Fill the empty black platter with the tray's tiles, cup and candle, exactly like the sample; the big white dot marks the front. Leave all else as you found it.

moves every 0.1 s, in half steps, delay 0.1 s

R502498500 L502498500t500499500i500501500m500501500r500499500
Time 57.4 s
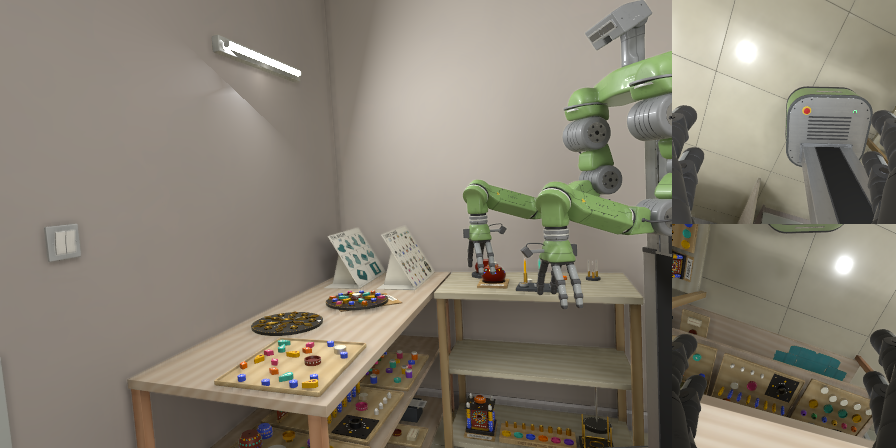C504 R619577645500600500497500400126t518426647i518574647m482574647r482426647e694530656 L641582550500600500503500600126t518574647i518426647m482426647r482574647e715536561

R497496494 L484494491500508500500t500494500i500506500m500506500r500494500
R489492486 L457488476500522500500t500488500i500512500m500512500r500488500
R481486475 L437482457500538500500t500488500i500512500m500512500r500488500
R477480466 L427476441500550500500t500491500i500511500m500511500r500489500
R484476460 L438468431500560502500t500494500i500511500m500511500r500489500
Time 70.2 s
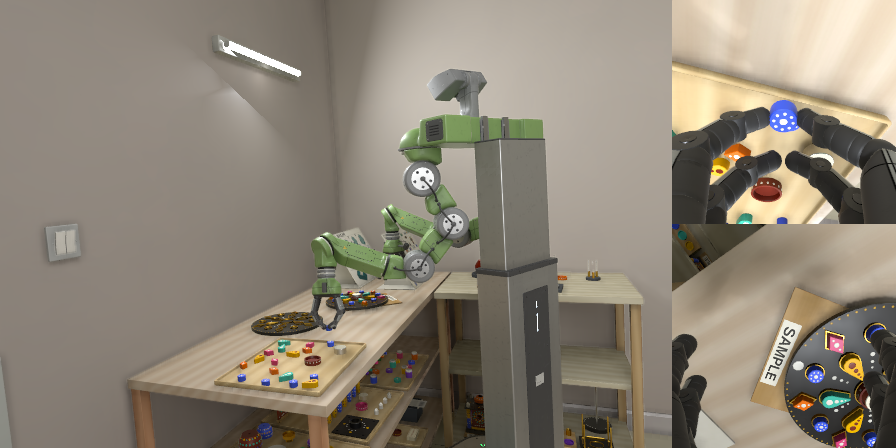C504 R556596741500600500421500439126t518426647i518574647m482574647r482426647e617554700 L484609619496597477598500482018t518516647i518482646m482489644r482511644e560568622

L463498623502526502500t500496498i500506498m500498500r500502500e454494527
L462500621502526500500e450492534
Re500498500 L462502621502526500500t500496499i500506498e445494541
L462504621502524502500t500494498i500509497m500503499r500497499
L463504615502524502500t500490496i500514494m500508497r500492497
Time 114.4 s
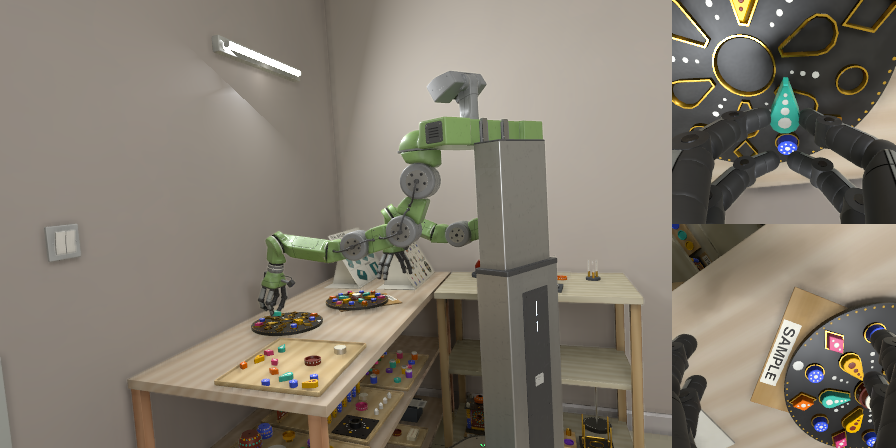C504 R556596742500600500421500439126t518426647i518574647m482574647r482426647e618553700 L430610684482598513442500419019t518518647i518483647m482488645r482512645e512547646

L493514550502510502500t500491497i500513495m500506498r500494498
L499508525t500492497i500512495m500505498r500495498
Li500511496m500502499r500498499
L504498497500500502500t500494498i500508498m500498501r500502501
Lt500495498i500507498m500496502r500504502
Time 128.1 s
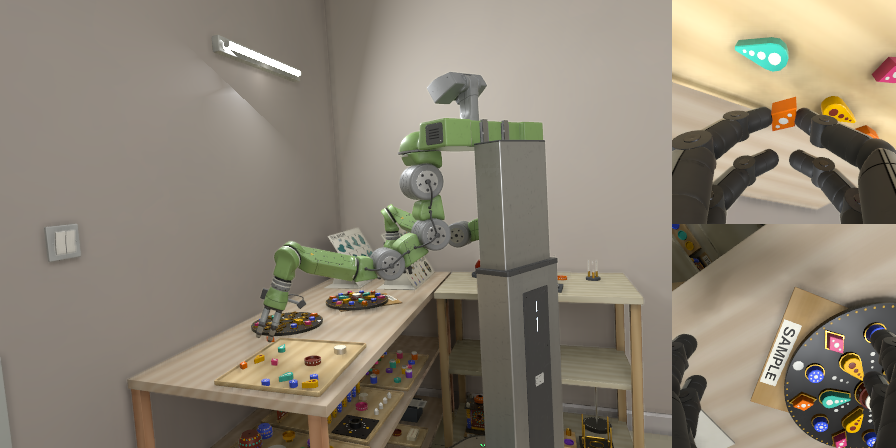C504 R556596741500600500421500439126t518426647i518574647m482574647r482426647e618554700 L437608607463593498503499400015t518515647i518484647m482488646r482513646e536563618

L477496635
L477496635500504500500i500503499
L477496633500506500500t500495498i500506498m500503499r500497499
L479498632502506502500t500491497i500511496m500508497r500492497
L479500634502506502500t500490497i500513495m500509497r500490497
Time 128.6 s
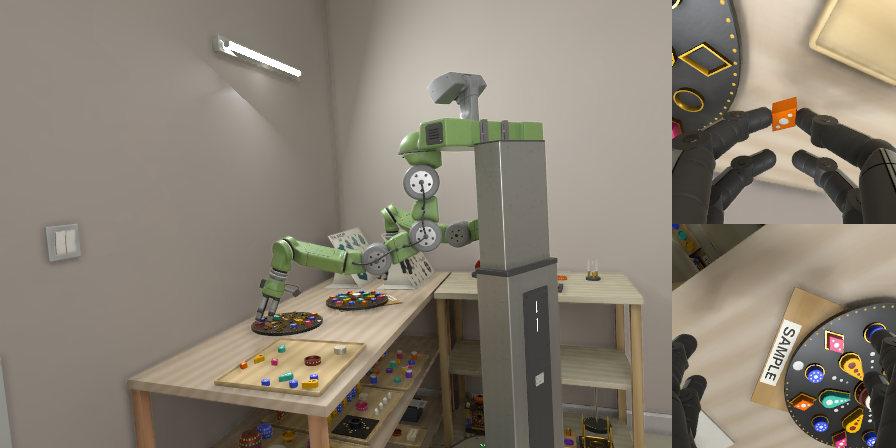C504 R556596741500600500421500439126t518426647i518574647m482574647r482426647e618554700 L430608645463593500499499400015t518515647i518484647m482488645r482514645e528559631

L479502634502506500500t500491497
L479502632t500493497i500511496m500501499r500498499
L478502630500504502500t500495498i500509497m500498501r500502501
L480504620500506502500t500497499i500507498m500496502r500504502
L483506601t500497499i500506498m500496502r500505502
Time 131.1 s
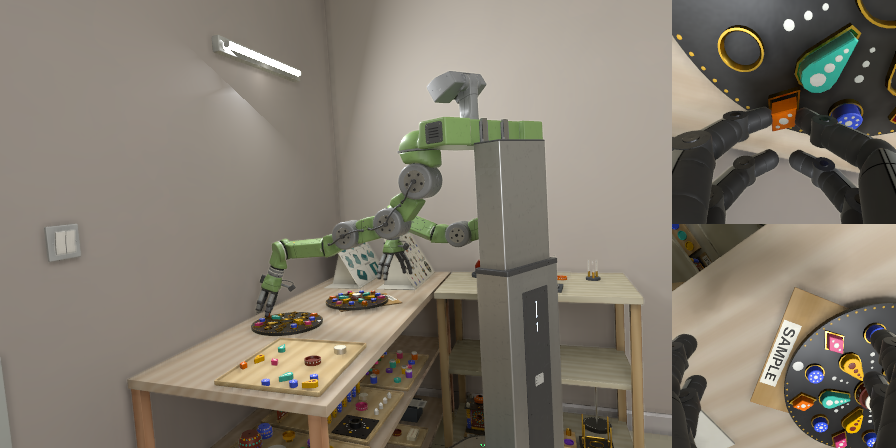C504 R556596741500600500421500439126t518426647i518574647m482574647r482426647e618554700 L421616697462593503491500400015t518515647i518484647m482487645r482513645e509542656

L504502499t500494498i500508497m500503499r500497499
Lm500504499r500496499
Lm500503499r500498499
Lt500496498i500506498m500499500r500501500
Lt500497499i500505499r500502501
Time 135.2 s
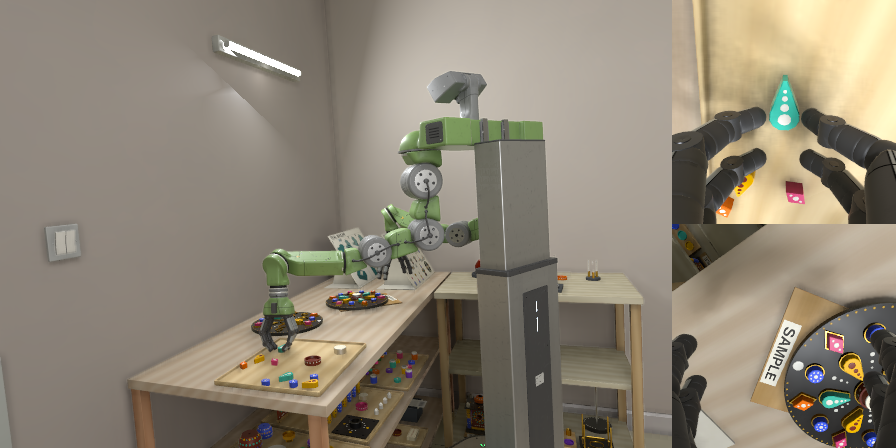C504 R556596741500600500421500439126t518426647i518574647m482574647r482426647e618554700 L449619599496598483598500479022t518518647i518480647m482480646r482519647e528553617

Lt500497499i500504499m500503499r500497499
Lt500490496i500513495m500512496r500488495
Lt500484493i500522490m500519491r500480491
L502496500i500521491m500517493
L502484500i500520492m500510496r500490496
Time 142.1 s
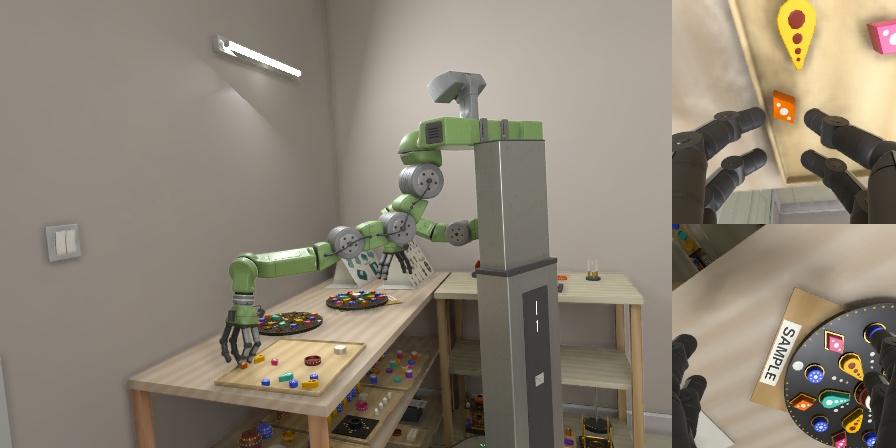C504 R556596741500600500421500439126t518426647i518574647m482574647r482426647e618553700 L424615571488598482584500445028t518522646i518478647m482479647r482522646e505542603

L504502497
L504504497500502500500
L504504497
L506502497
L511500494
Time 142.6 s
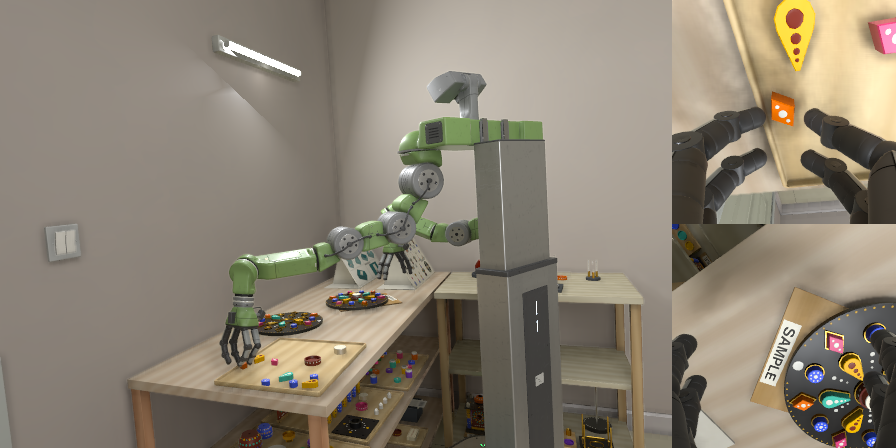C504 R556596741500600500421500439126t518426647i518574647m482574647r482426647e618553700 L424617570488598482583500445028t518522646i518478647m482479647r482522646e505543603

L519498490
L520498490
L519502490
L511508494
L504508499
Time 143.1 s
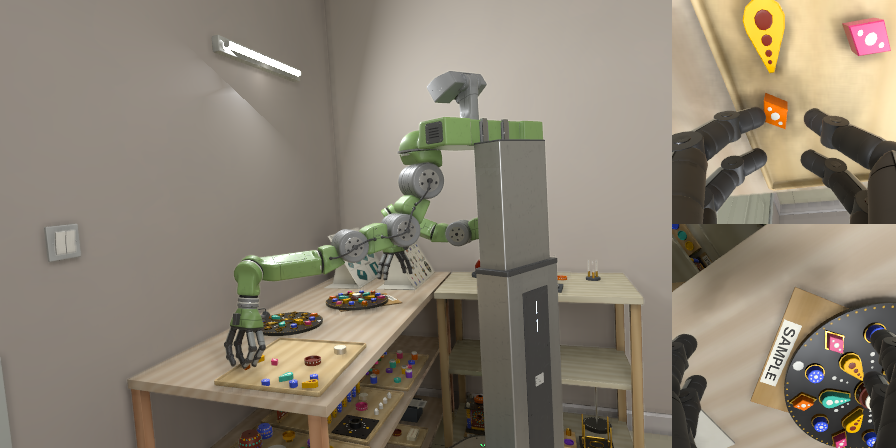C504 R556596741500600500421500439126t518426647i518574647m482574647r482426647e618553700 L428618568488598482583500444028t518522646i518478647m482479647r482522646e509545602

L500504500
hold
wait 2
L504498501
Lt500498500i500503500m500503500r500498500
Lt500496500i500505500m500505500r500496500
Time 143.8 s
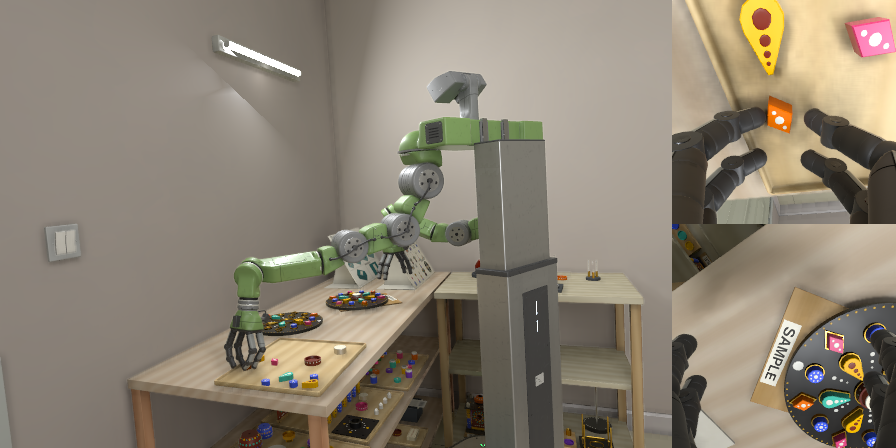C504 R556596741500600500421500439126t518426647i518574647m482574647r482426647e618553700 L428619568488598482583500445028t518522646i518478647m482479647r482522646e508545602

Lt500496500i500505500
Lt500496500i500505500m500505500r500496500
Lt500496500i500504500r500496500
Lt500496500r500496500
Lt500493498i500511496m500510496r500490497
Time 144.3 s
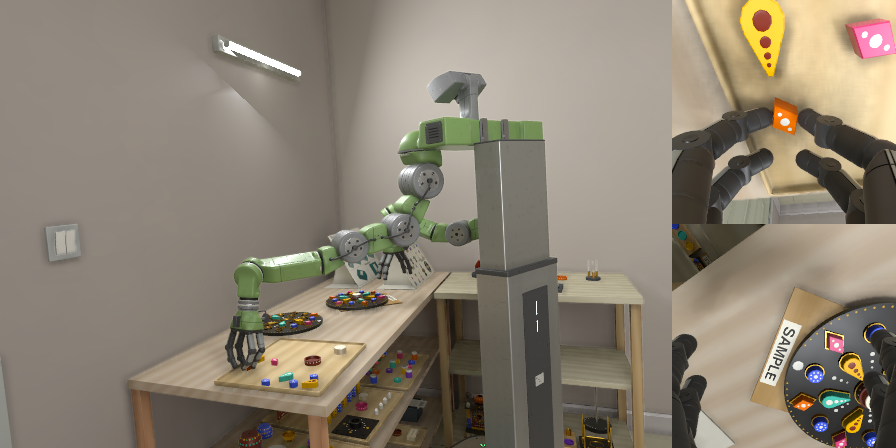C504 R556596741500600500421500439126t518426647i518574647m482574647r482426647e618553700 L427619568488598482583500445017t518517646i518484647m482485647r482517646e508545602

Lt500485493i500524488m500522489r500479490
L502496500t500481490i500530483m500527485r500475486
L502484500t500485492i500524488m500515492r500485492
L502470502t500485494i500522490m500512495r500489495
L505464517t500486495i500521491m500511496r500489496
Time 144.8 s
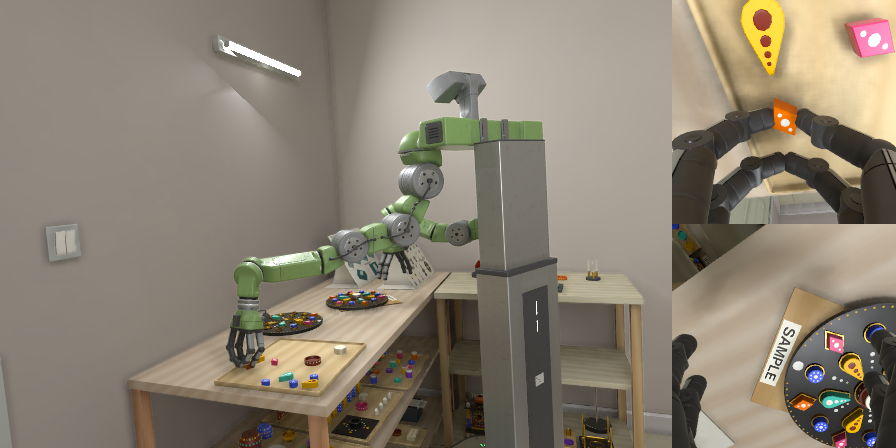C504 R556596741500600500421500439126t518426647i518574647m482574647r482426647e618553700 L427617568488598482583500445012t518515645i518486646m482496642r482506642e509545602

L509466537500502500500t500485494i500523490m500513495r500488495
L512474563500504500500i500522491m500512495r500488495
L514482585500506500500t500488495i500519492m500508496r500491496
L516486603500506500500t500490496i500515494m500505498r500495498
L518488615500506500500t500492497i500512495m500502499r500497499
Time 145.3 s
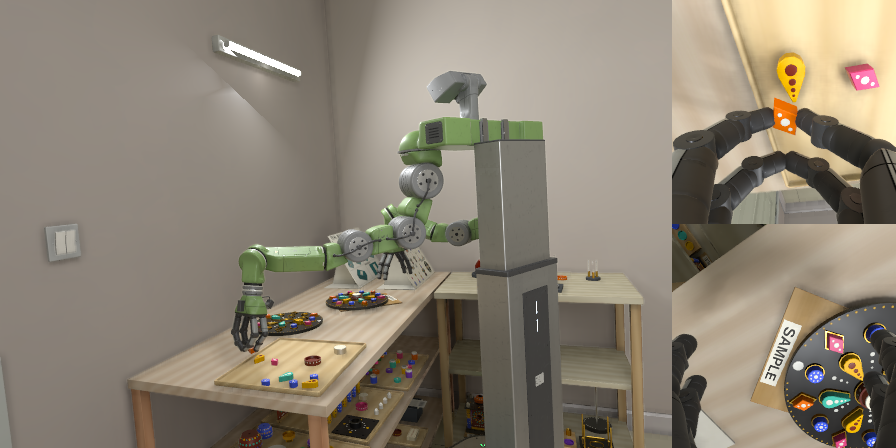C504 R556596741500600500421500439126t518426647i518574647m482574647r482426647e618553700 L430610584486597482581500442013t518515646i518486646m482496643r482507643e515547612

L519490619500508500500t500493498i500510497m500501500r500499500
L519494619502508500500t500494498i500509497m500499500r500501500
L519496619502506500500t500495498i500508497m500499500r500501500
L517498619500506498500t500496499i500506498m500497501r500503501
L517502619500508498500t500497499i500505498m500497501r500503501
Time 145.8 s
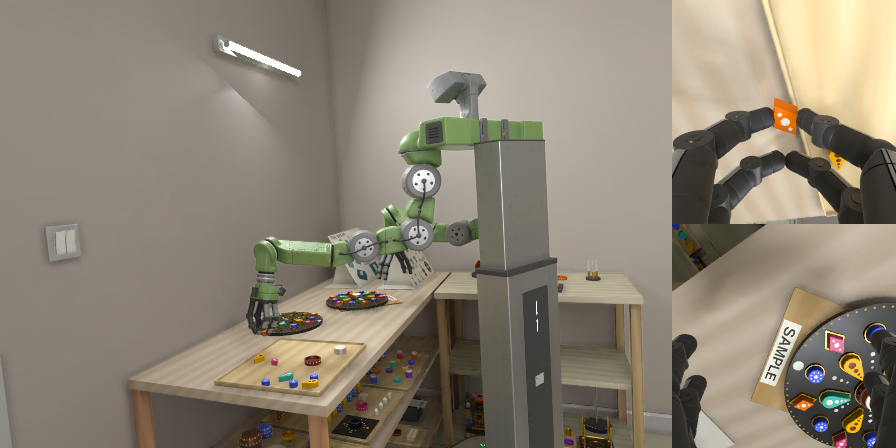C504 R556596741500600500421500439126t518426647i518574647m482574647r482426647e618553700 L434608621485597482577500436014t518516647i518486647m482494644r482509644e521548625

L519504619502508500500
L517506607502506500500m500498501
L516510593502506500500t500496498m500499500
L511512569t500495498i500507498m500501500r500499500
L509512545500502500500t500494498r500498500
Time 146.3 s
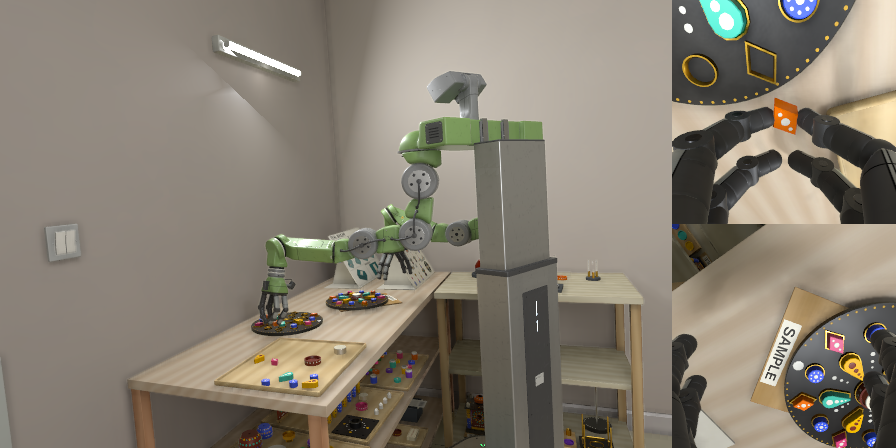C504 R556596742500600500421500439126t518426647i518574647m482574647r482426647e618553700 L438611647485597483573500432015t518516647i518485647m482491645r482511645e521548635

L507508523500502502500t500493497i500511496m500505498r500495498
L503502507502502502500t500492497m500505498r500495498
Lt500494498m500503499r500498499
Li500509497m500501500
Lt500495498i500508497m500499500r500501500
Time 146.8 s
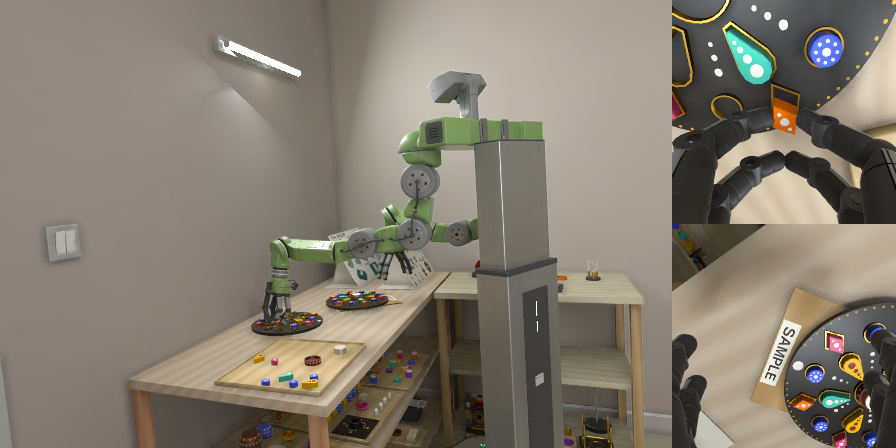C504 R556596741500600500421500439126t518426647i518574647m482574647r482426647e618553700 L438613651484597484573500431014t518515646i518486647m482494644r482508644e522548637

Lt500495498m500499500
L504502499500498500500t500496499i500506498m500498501r500502501
L504512499500492500500
L502516500500492500500t500495498i500508497m500501500r500499500
L502514500m500501500r500499500
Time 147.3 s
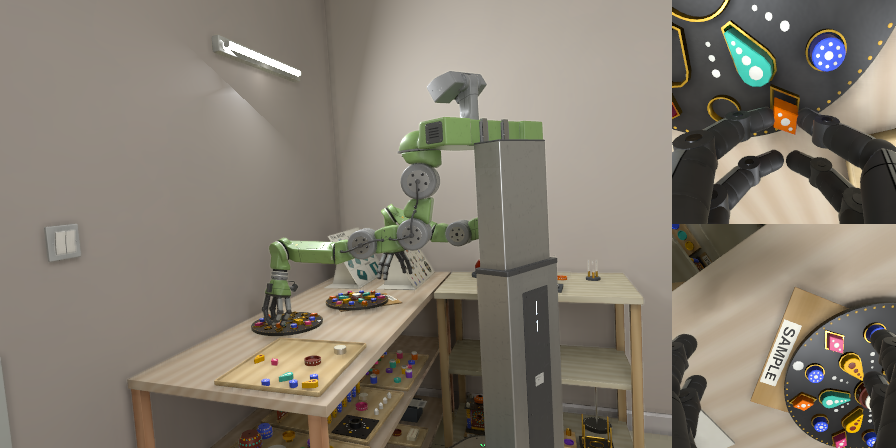C504 R556596741500600500421500439126t518426647i518574647m482574647r482426647e618553700 L438615651485597483575500434014t518516647i518486647m482492645r482510645e521549637

L502510500t500495498i500506498m500499500r500501500
L504508499t500496498
L504504499t500496499r500502501
Lr500501500
Lt500493498i500510497m500503499r500497499
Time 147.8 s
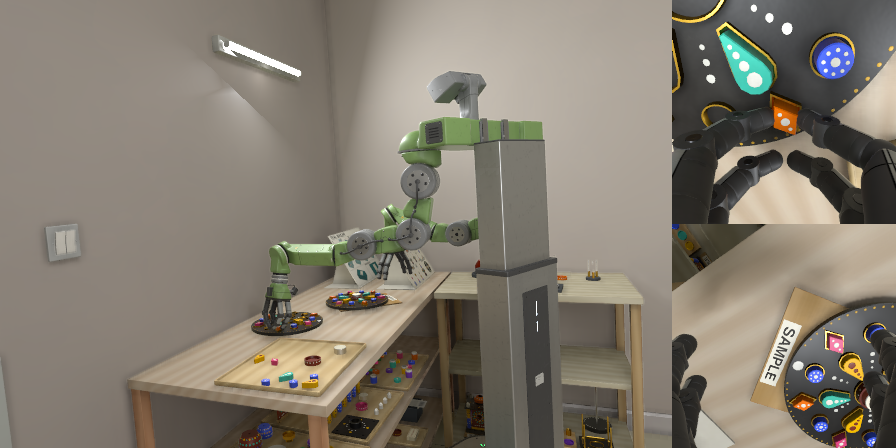C504 R556596741500600500421500439126t518426647i518574647m482574647r482426647e618553700 L438617651485597483575500434015t518516647i518486647m482492645r482511645e521549637

Lm500504498r500496498
Li500509497m500503499r500497499
Lt500497499i500504498m500499500r500501500
Lt500501500i500499500m500498501r500502501
Lm500497501r500503501
L502496500t500502500i500499500m500497501r500503501
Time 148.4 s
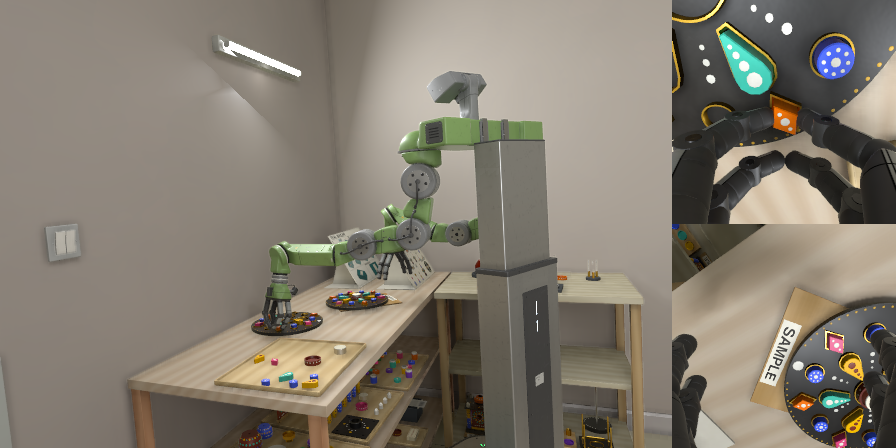C504 R556596741500600500421500439126t518426647i518574647m482574647r482426647e618553700 L438617651485597483575500434016t518516647i518485647m482493644r482510644e521549637

Lt500502500i500498500m500496500r500504500
Lt500503500i500497500m500496500r500504500
L502490500t500506500i500493500m500489501r500508501
L504478499t500504500m500489502r500508502
L504470489r500507502
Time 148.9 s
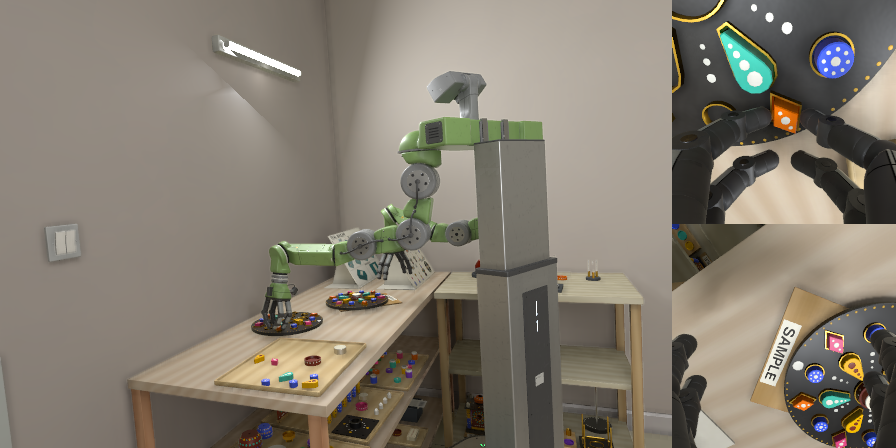C504 R556596741500600500421500439126t518426647i518574647m482574647r482426647e618553700 L438616651485597483575500434026t518522647i518480647m482485645r482516645e521549637

L505468473m500495501r500505501
L506470448500498500500
L508478423500496500500m500498500
L507484401500496500500
L508488384498496500500
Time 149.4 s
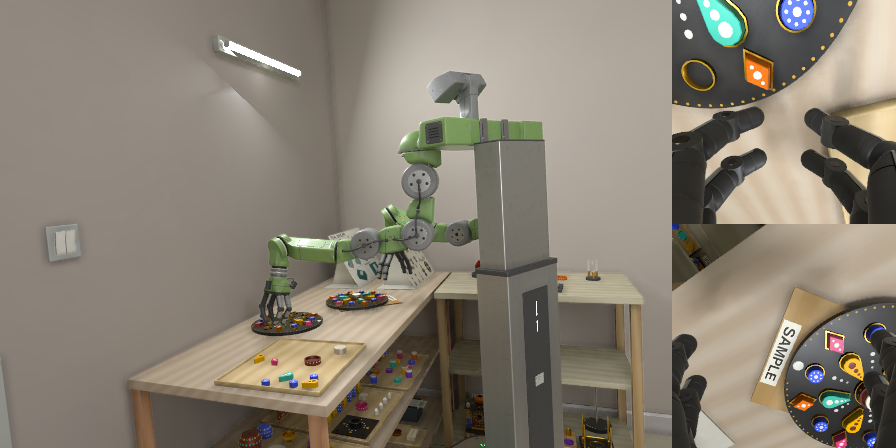C504 R556596741500600500421500439126t518426647i518574647m482574647r482426647e618553700 L439609634485597483577501436030t518523647i518477647m482478646r482523647e525549629

L509490376498496498500
L508492374500494498500
L509494376500494500500
L509494376498496500500
L509494376498496500500
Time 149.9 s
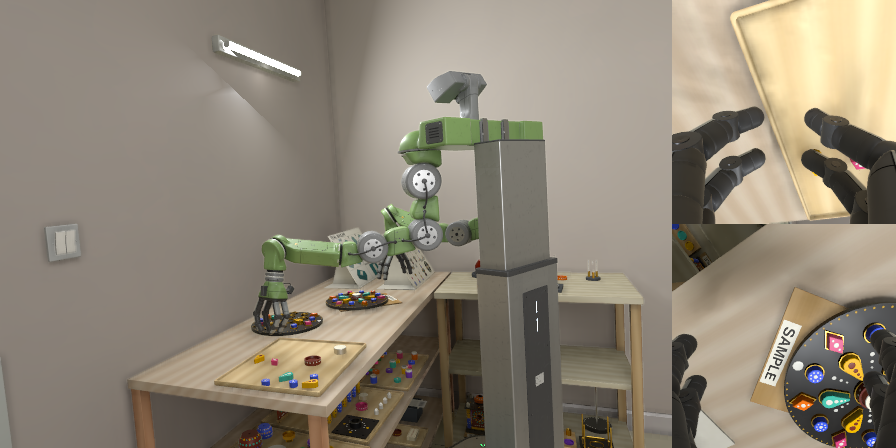C504 R556596741500600500421500439126t518426647i518574647m482574647r482426647e618553700 L441607603486598483579500439030t518523647i518477647m482477646r482523647e527550617

L509496376498494500500
L510500374
L509504376498496502500
L508508374498494500500
L509510376498494500500
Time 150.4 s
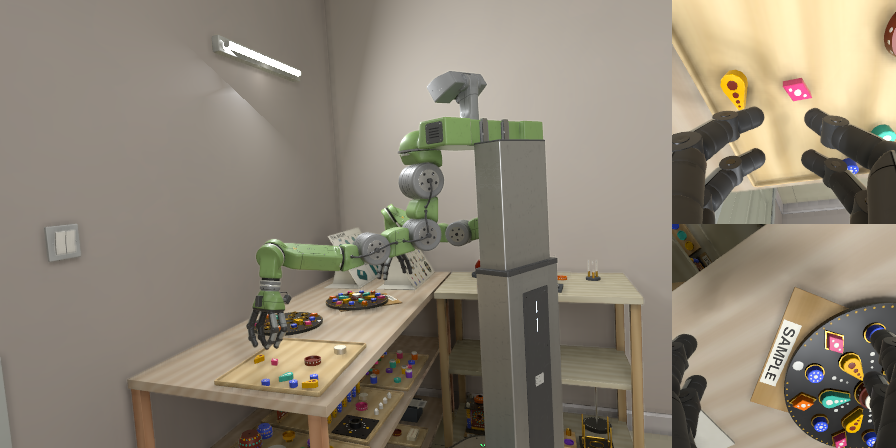C504 R556596741500600500421500439126t518426647i518574647m482574647r482426647e618553700 L443608568487598482582500442030t518523647i518477647m482477646r482523647e524549604

L508514382
L508518395498496500500
L506518417
L507522440498498502500
L505518464
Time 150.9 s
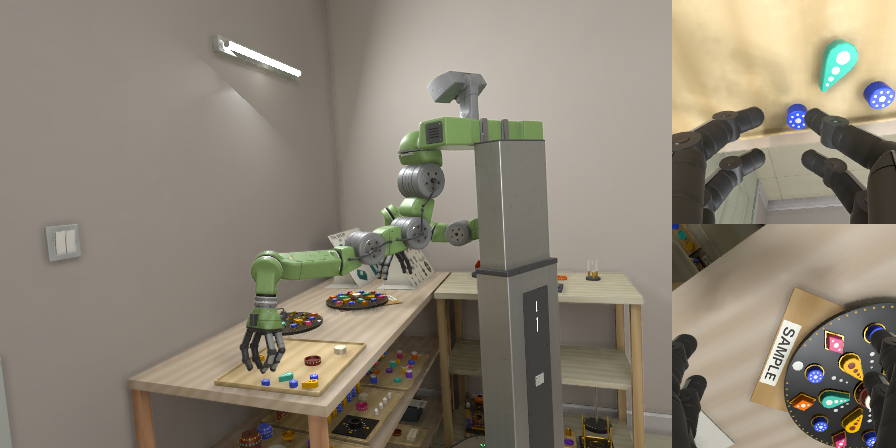C504 R556596741500600500421500439126t518426647i518574647m482574647r482426647e618553700 L445613540488598481584500445030t518523647i518477647m482477646r482523647e519546590

L502506487
hold
L502498502
hold
L502506502t500494500i500506500m500504500r500495500
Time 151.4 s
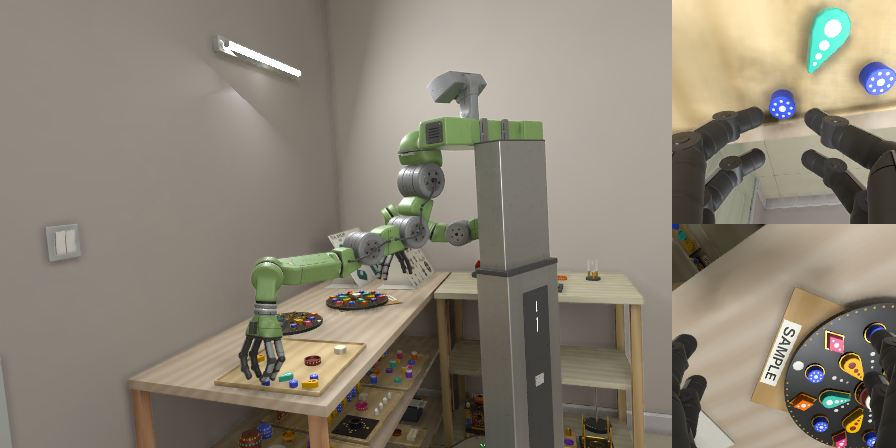C504 R556596742500600500421500439126t518426647i518574647m482574647r482426647e618553700 L445615537487597481584500446030t518523647i518477647m482477646r482523647e518546589

L500520502
L500520502t500494500i500506500m500504500
L502510502i500504499m500504500r500496500
Lt500496499i500506498m500504499r500495499
Lt500489495i500516493m500514495r500486494
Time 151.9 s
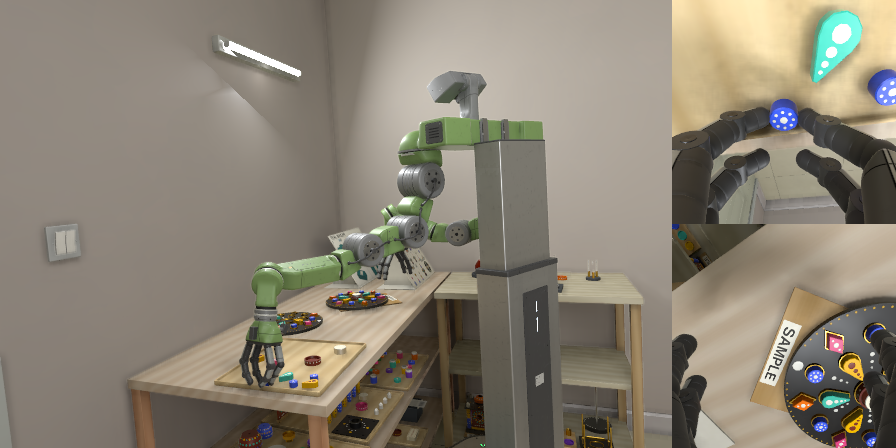C504 R556596741500600500421500439126t518426647i518574647m482574647r482426647e618553700 L445619537488597481584500446019t518517647i518482647m482482646r482517647e518547589

Lt500483492i500524489m500521490r500479490
Lt500486493i500521491m500515493r500485493
L502490500t500487495i500520493m500507498r500493498
L502476500t500488496i500518493m500504499r500496499
L504468509t500489496i500517494
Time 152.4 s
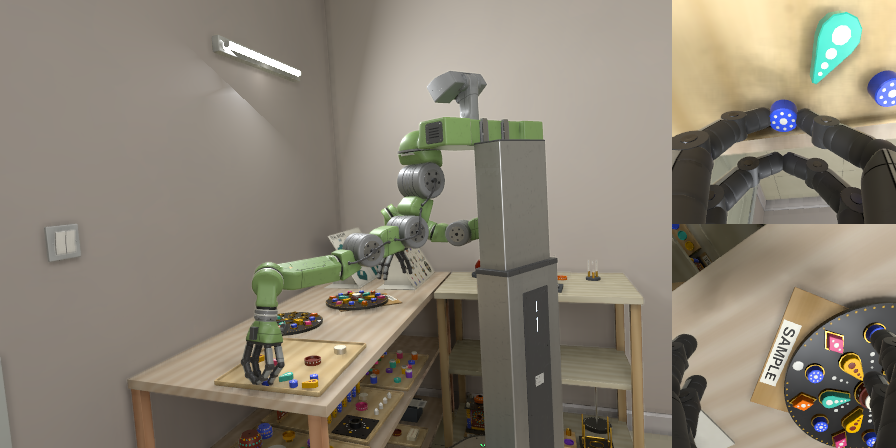C504 R556596741500600500421500439126t518426647i518574647m482574647r482426647e618553700 L445618537487597481584500446016t518515646i518483646m482493642r482505642e518547590

L506464529t500489496i500516494m500502499r500498499
L508470553t500492497i500512496m500499501r500501501
L509480578t500493498i500510497m500497502r500503502
L511488600t500495498i500508498m500496502r500504502
L512490616i500507498m500495501r500505501
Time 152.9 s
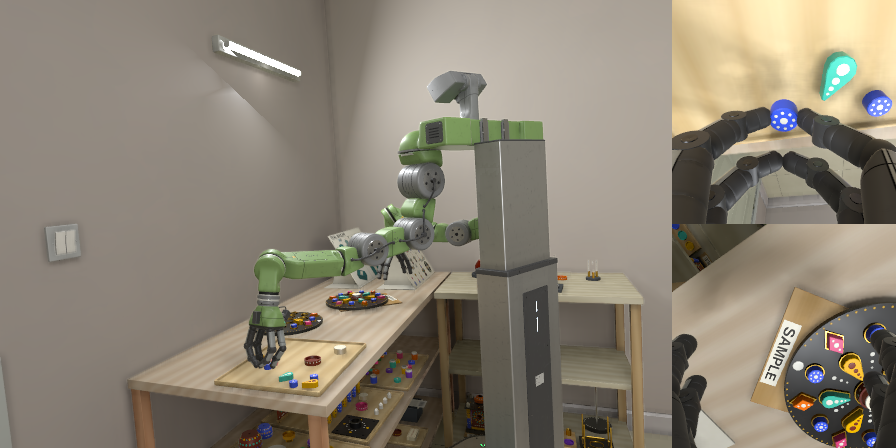C504 R556596741500600500421500439126t518426647i518574647m482574647r482426647e618553700 L446611551487597480584500446017t518516647i518483647m482491644r482507644e524549600

L514492626t500496498i500505498m500495501r500505501
L512494628t500497499m500495501r500505501
L512496628t500495499i500507498m500499501r500501501
L513496630t500492497i500512496m500505498r500495498
L513496630t500488496i500517494m500511496r500489496
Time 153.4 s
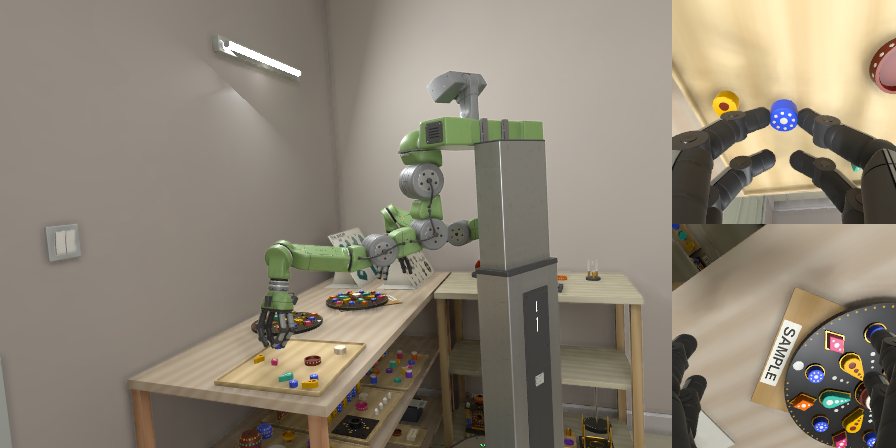C504 R556596741500600500421500439126t518426647i518574647m482574647r482426647e618553700 L449609586487597480584500446018t518516647i518483647m482486645r482513645e533552615

L512496628t500490496i500515495m500508497r500492497
L513498630t500491497i500513496m500502499r500498499
L513498630t500493498i500510497m500497501r500503501
L515500630t500495498i500508497m500495502r500505502
L513500630t500496498i500506498m500494502r500506502
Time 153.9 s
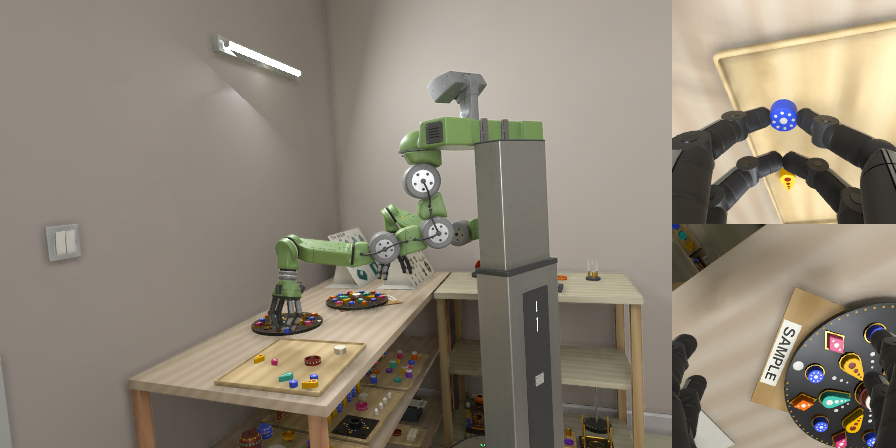C504 R556596741500600500421500439126t518426647i518574647m482574647r482426647e618553700 L452608621487597480584500446017t518516647i518483647m482491643r482507643e537550626

L513500630t500497499i500505498m500495502r500505502
L512500628m500496502r500504502
L512502628t500494498i500508497m500501500r500499500
L512504628t500492497i500510496m500504498r500496498
L514504628i500510497r500495498
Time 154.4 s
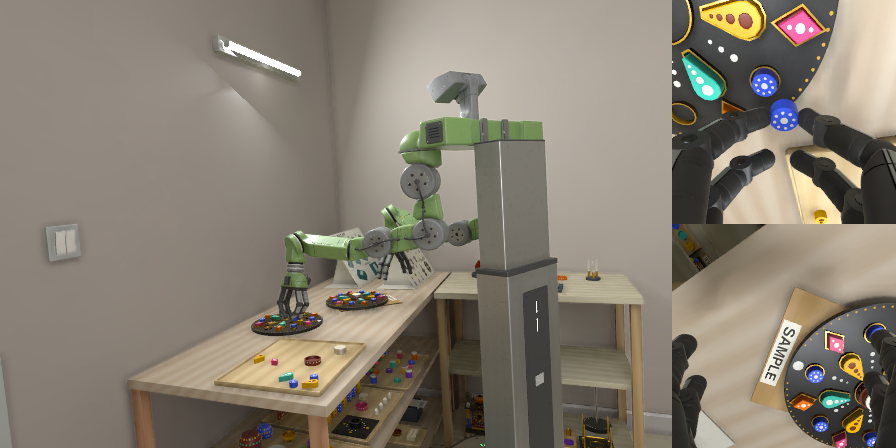C504 R556596741500600500421500439126t518426647i518574647m482574647r482426647e618553700 L455609660487597480584500446017t518516647i518483647m482487645r482512645e532547639

L514504626t500493498i500509497m500502499r500498499
L513504620i500510497m500501500r500499500
L510504606t500493498m500501500
L510506586i500509497
L508508562t500494498i500508498m500498501r500502501
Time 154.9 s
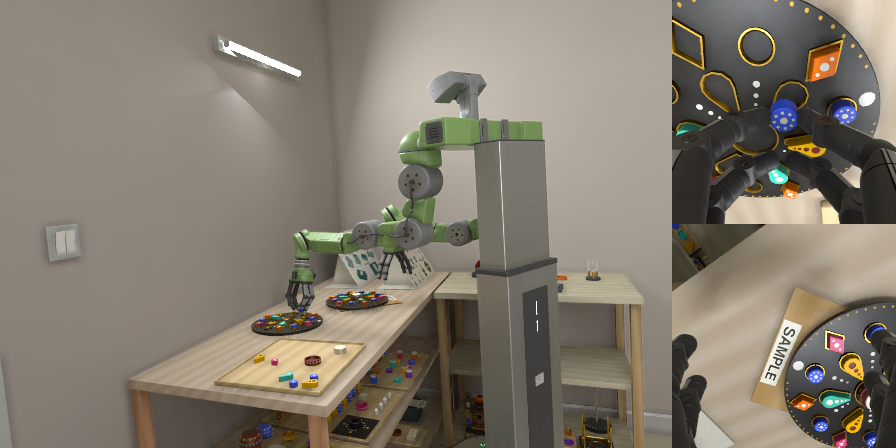C504 R556596742500600500421500439126t518426647i518574647m482574647r482426647e618553700 L457611689488597480584500446017t518516647i518483647m482490644r482509644e525541655

L505506536t500495498i500506498m500497501r500503501
Lt500496499i500505499m500496502r500504502
L502498500t500497499m500496501r500504501
L502498498502500500500i500505499r500503501
Lt500497499i500504499m500497501
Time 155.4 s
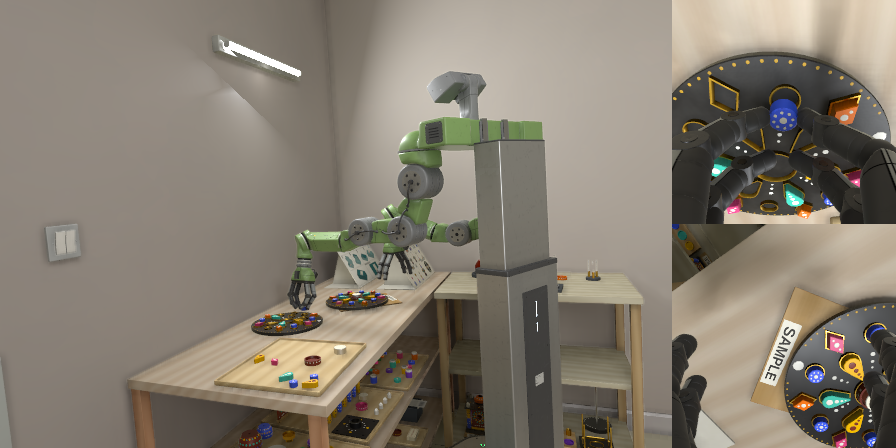C504 R556596741500600500421500439126t518426647i518574647m482574647r482426647e618553700 L458612696488597481584500446018t518516647i518482647m482486646r482513645e524540658

Lr500502501
Li500505498m500499500r500501500
L504500499m500501500r500499500
L504508497r500499500
L504514497t500496498i500506498m500502499r500499499
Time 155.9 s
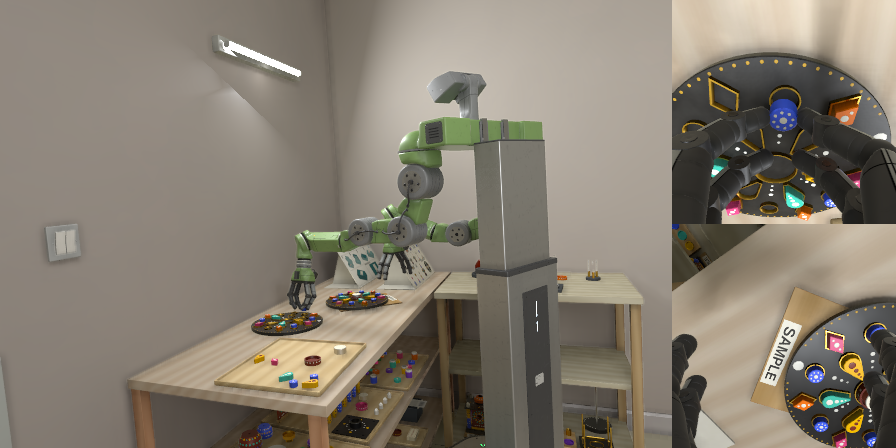C504 R556596742500600500421500439126t518426647i518574647m482574647r482426647e618553700 L458613696488597481584500446018t518516647i518482647m482484646r482514646e524541658

L504514499r500499499
L502512500
L502510500t500494498i500509497m500503499r500497499
L502506500t500491497i500514496m500507498r500493498
L504502499t500490497i500516495m500509497r500491497
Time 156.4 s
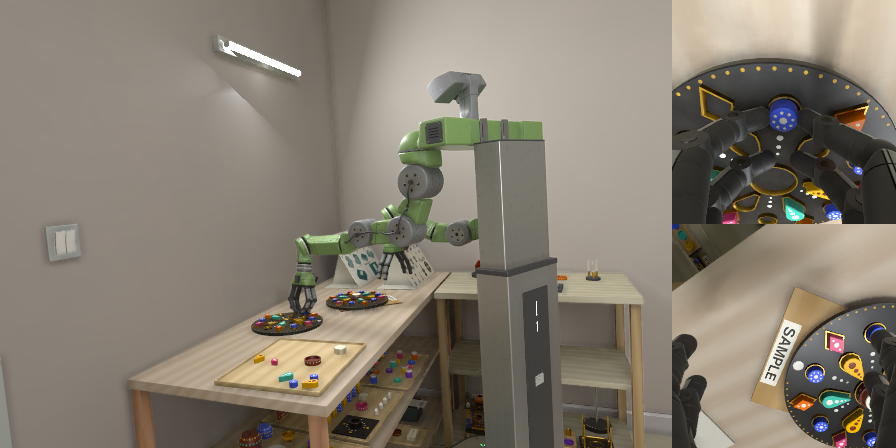C504 R556596742500600500421500439126t518426647i518574647m482574647r482426647e618553700 L458617696488597481584500446017t518516647i518483647m482488645r482511644e524542659

L504500497i500515495m500506498
Lt500492497i500512496m500501500r500499500
Lt500494498i500509497m500497501r500503501
Lt500495498i500507498m500495502r500505502
Lt500496499i500506498m500494502r500506502
Li500505499
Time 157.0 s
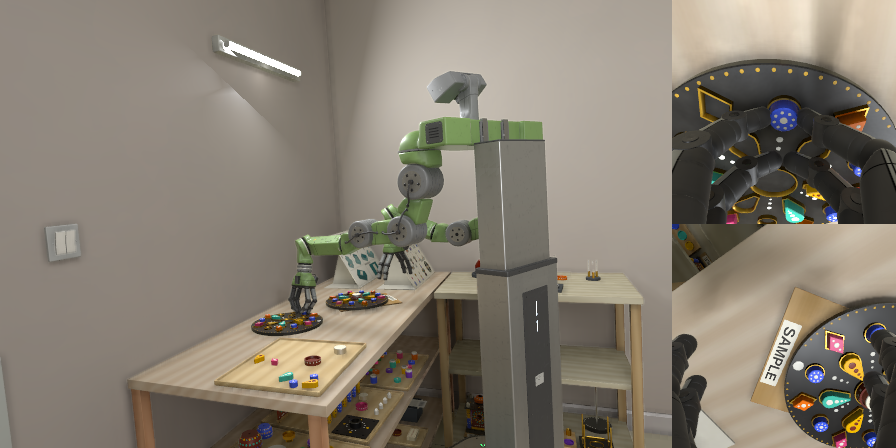C504 R556596742500600500421500439126t518426647i518574647m482574647r482426647e618553700 L458617696488597481584500446017t518516647i518483647m482489644r482509644e524542658

Lt500496499i500504499m500496501r500504501
Lt500496499r500503501
Lt500497499m500497501
Li500504499
hold
L502498498t500499499i500502499
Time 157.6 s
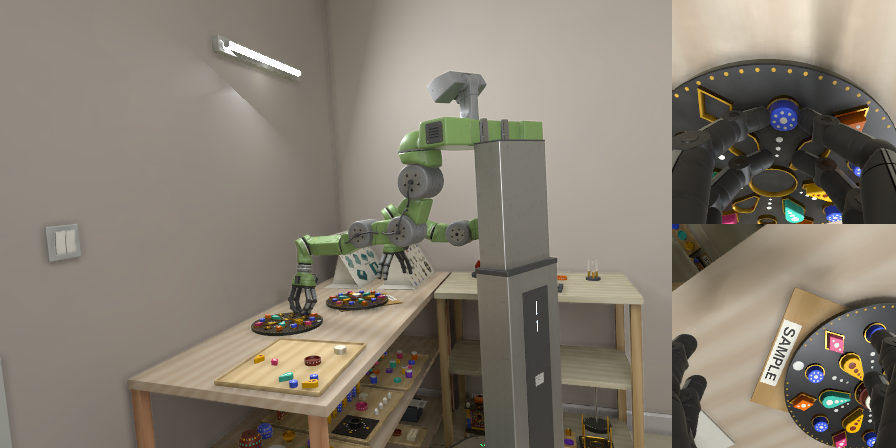C504 R556596742500600500421500439126t518426647i518574647m482574647r482426647e618553700 L458617696488597481584500446019t518517647i518482647m482484646r482514646e524542658

Lt500499500i500501500m500501500
Lt500501500i500499500m500500499r500501500e500508500
Lt500502500i500498500m500499500r500502500
Lt500502500i500497500m500497500r500503500
L502496500t500503500i500497500m500496500r500504500
L502490500t500505499i500495499m500494500r500506500
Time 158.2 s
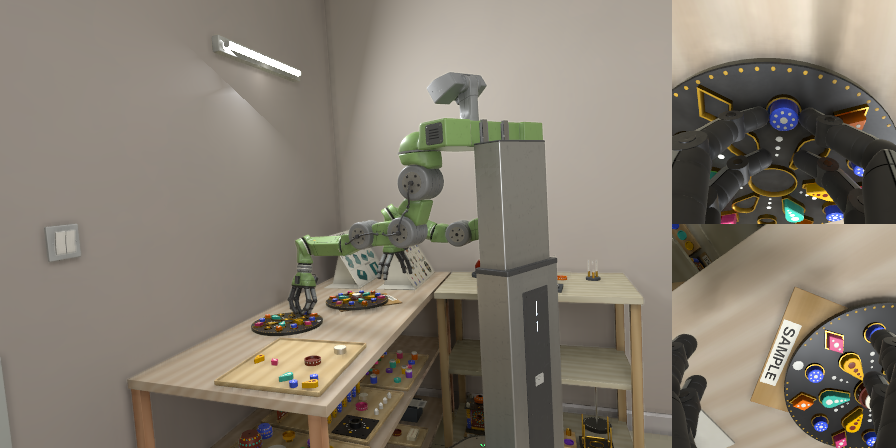C504 R556596741500600500421500439126t518426647i518574647m482574647r482426647e618553700 L458617695488597481584500446024t518519647i518479648m482482646r482517646e524543658

Re498498502 L504480499i500497499m500496500e502502500
L504470489r500504500
L503466471
L502470445498504500500
L501480420498506502500m500499500
